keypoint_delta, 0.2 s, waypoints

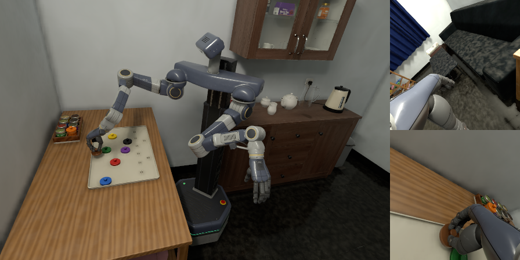R -479 756 1004, 0 100 0, -100 0 3, 9, tips 15 33 124, 24 57 126, 6 59 125, -10 40 61, -21 40 55. L 299 671 685, 0 100 0, -18 -1 98, 96, tips 15 12 123, 21 -106 124, 4 -106 125, -13 -107 122, -28 -104 102. Base. Camera 817, 4 50 86, 100 -9 0

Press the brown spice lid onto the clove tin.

R469490540493500500511500500t501515495i498492497m500493497r500500498l500500499 L500501500501499501498499500 B500500501
